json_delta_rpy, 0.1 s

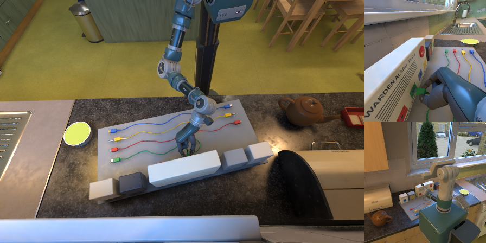R 653 -333 66, 67 -1 -75, -3 -100 -1, 4, tips 14 33 124, 16 60 125, 6 45 63, -10 42 56, -22 41 51. Base. Camera 850 -387 769, -45 9 -89, 23 97 -3

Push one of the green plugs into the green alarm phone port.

{"arm": {"grip": 0.00}}
